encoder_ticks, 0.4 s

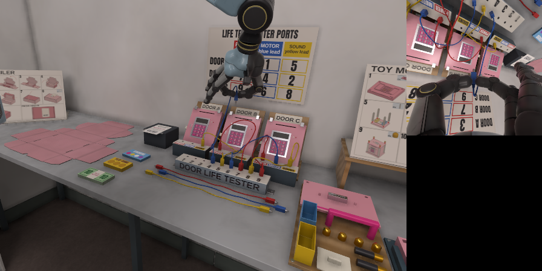R joints -71 60 -62 97 -83 -66 -8, 692 518 274, 13 54 -83, -95 31 5, 5, tips 0 -16 158, 30 95 177, 0 12 160, -30 94 176. Torso joints 589. Base. Camera 375 -188 402, 27 90 -34, 96 -27 5
1237,2733,1344,3150,1105,1303,1952,5,0,-16,158,30,95,177,0,12,160,-30,94,176,589,0,0,2048

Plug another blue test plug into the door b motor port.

1273,2806,1444,3210,1394,1323,1751,0,0,-2,149,30,94,176,0,-12,144,-30,95,177,590,0,0,2048
